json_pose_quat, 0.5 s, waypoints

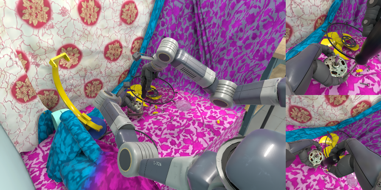R 625 -49 188, 4 18 -98, 89 -45 -5, 20, tips 15 28 124, 25 64 126, 6 63 125, -9 40 60, -21 40 54. L 675 -16 61, -28 -58 -76, -90 43 0, 68, tips 15 -6 125, 23 -88 125, 6 -89 126, -11 -43 56, -22 -42 51. Camera 73 441 675, 61 -52 -59, -66 -75 -2
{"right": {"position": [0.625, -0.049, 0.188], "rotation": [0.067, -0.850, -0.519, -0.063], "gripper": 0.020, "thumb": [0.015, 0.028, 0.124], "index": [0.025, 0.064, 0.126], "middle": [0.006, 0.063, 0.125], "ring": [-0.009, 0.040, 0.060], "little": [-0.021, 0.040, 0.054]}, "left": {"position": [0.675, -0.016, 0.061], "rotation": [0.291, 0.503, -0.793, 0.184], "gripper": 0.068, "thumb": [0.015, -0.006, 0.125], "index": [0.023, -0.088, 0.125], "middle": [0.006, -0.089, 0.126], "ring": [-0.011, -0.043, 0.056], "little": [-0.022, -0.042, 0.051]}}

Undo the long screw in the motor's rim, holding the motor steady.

{"right": {"position": [0.629, -0.026, 0.190], "rotation": [0.005, -0.613, -0.790, -0.007], "gripper": 0.007, "thumb": [0.016, 0.030, 0.123], "index": [0.023, 0.060, 0.125], "middle": [0.006, 0.064, 0.125], "ring": [-0.010, 0.042, 0.058]}, "left": {"position": [0.675, -0.015, 0.060], "gripper": 0.053, "thumb": [0.017, -0.049, 0.116], "index": [0.023, -0.068, 0.124], "middle": [0.006, -0.066, 0.121], "little": [-0.021, -0.041, 0.051]}}
